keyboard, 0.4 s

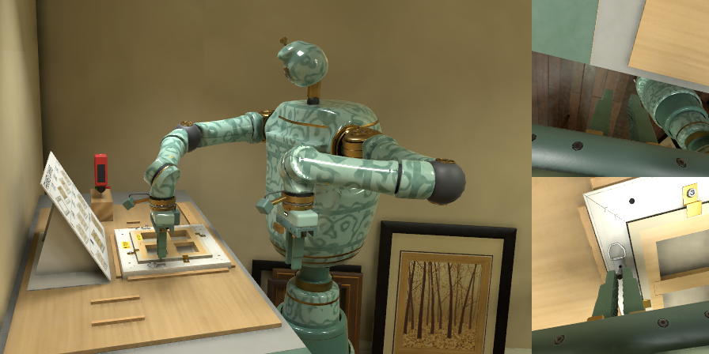R -251 498 1233, 0 100 0, -34 0 94, 8. L 81 405 991, 0 100 0, -36 0 93, 21. Base. Camera 1450, 1 22 98, 100 -5 0

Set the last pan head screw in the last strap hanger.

R> a1 f4 s1 x8
